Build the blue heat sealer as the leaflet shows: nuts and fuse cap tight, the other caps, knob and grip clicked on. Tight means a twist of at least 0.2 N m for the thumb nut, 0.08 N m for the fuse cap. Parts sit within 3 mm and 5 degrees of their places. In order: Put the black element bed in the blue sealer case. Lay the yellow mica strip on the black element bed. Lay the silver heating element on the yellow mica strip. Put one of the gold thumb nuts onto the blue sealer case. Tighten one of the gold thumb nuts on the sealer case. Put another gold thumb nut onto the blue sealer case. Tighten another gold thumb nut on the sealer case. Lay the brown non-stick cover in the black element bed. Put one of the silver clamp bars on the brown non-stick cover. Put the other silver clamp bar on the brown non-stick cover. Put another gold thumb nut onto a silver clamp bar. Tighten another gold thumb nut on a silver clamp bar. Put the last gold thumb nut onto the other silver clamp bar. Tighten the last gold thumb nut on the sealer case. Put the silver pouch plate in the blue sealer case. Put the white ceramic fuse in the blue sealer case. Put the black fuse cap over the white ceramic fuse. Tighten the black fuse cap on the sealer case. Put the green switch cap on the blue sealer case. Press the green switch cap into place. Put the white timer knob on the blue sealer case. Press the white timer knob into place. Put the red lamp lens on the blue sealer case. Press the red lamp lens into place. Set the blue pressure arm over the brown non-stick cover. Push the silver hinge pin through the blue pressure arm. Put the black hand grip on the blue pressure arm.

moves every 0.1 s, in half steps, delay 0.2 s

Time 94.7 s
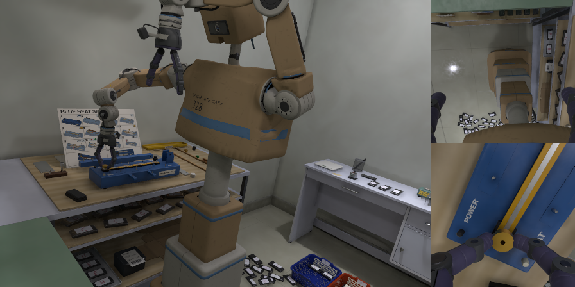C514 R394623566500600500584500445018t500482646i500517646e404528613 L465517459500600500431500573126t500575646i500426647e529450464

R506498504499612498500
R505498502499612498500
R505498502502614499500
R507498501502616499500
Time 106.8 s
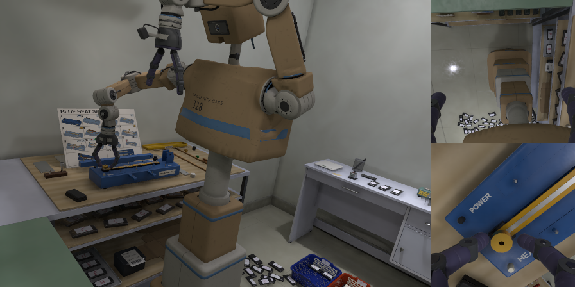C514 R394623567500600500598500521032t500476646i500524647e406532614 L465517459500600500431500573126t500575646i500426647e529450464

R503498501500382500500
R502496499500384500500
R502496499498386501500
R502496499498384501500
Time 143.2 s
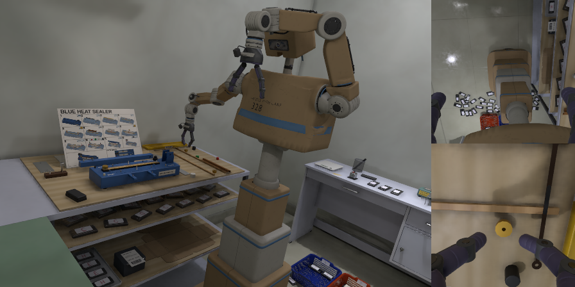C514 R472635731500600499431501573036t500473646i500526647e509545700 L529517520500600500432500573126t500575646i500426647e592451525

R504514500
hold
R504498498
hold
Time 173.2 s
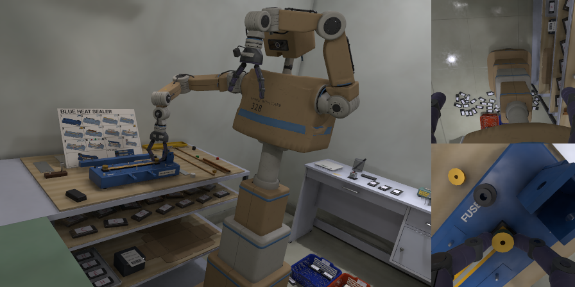C514 R443624613500600500598500482020t500481646i500518647e461529657 L529517520500600500432500573126t500575646i500426647e593451525

R504496498500606500500i500473487
R504496498500604500500
R504496498500604500500t500520491
R504496498500606500500
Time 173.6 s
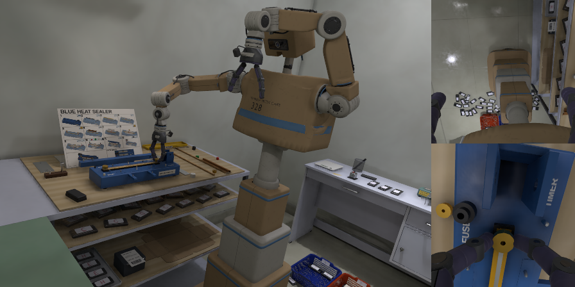C514 R443624613500600500562500421017t500483646i500517646e461530657 L529517520500600500432500573126t500575646i500426647e593450525

R504496498500598500500e499500498
R504496498500562500500
R504496498500524500500
hold
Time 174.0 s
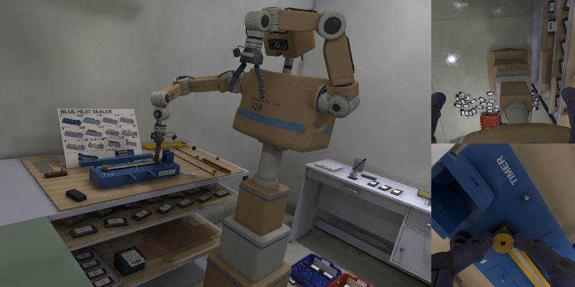C514 R443624613500600500495500400017t500483646i500517646e461531657 L529517520500600500432500573126t500575646i500426647e593451525

hold
R504494498498496501500t500515494i500480491
R504492498498486501500t500505498i500493498
R504492498500450500500t500499500i500501500
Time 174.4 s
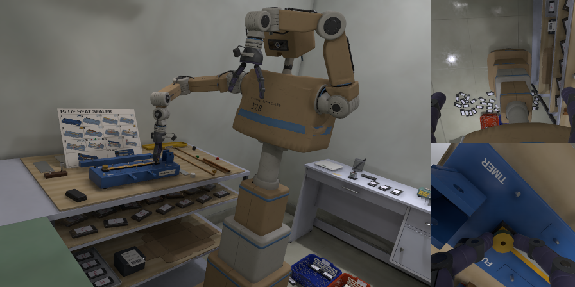C514 R443624613500600500490500400017t500483646i500517646e461531657 L529517520500600500432500573126t500575646i500426647e593451525

R504492498501414502500t500497500i500503500
R504492500501396502500t500496500i500505500
R503494501500392500500
R503498501500392500500
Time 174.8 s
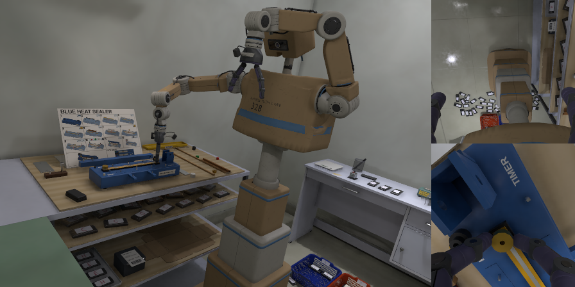C514 R443623613499600500533500406023t500479646i500519646e461530657 L529517520500600500432500573126t500575646i500426647e593451525

R501498502500394500500t500499500
R503496501501392502500i500501500
R503496501501400502500t500499500i500501500
R503496501500436500500
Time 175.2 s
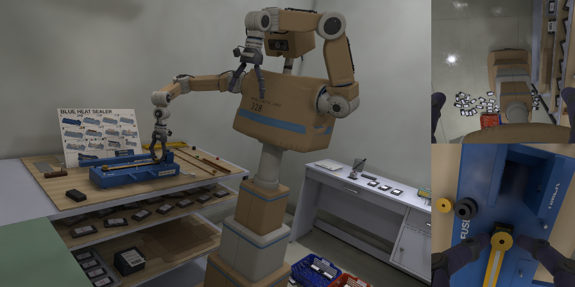C514 R443623613500600500591500458029t500477646i500522646e461529657 L529517520500600500432500573126t500575646i500426647e593451525

R503496501500476500500
hold
hold
R504498498t500506500i500496500
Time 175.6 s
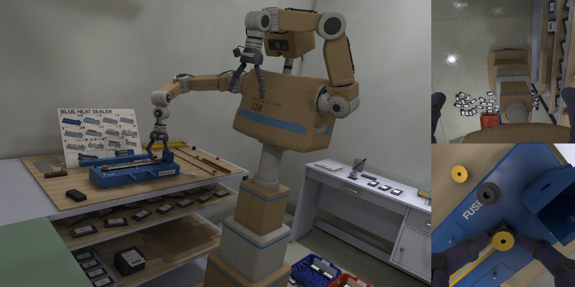C514 R443623613500600500600500495030t500476646i500523646e461528657 L529517520500600500432500573126t500575646i500426647e593451525

R504500498500502500500
R503500501500504500500t500506500i500496500
R503498501500506500500t500501500i500495500
R504498500500508500500e498496495
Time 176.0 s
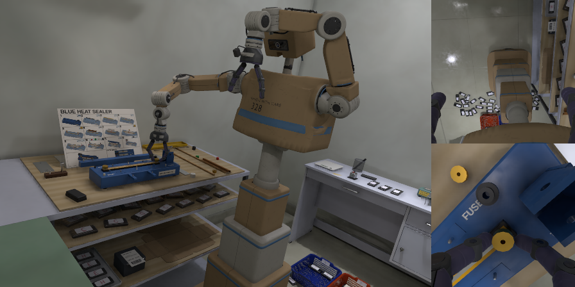C514 R443624613500600500600500494022t500481646i500520646e461529657 L529517520500600500432500573126t500575646i500426647e593451525

R504498500500518500500t500508497i500490497
R504498500500550500500t500516494i500481492
R504498500500584500500t500522490i500473487
R504496500500602500500
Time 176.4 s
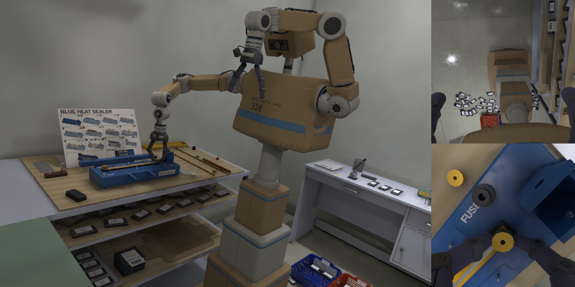C514 R443624613500600500597500475019t500482646i500517646e460528657 L529517520500600500432500573126t500575646i500426647e593451525

R504496500500602500500t500521491
R504496498500604500500
R504496498500604500500
R505496498500602500500e500504496
